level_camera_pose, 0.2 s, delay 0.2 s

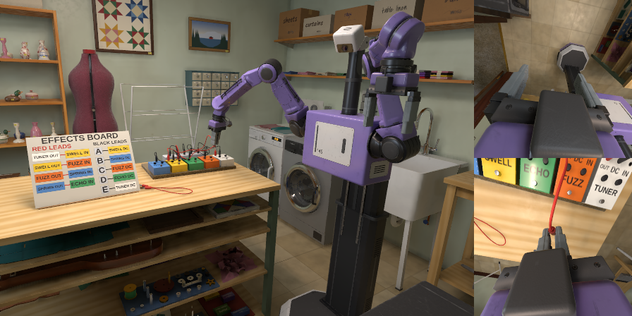R -108 364 1658, -14 98 10, 60 1 80, 13. L 370 110 760, 0 100 0, -51 0 86, 94. Base. Camera 1413, 1 26 97, 100 -3 0
R473591664486598510560501580013 L592527440500600500449500586094 B500500500

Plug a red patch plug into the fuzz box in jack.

R470591690468582547582499557007
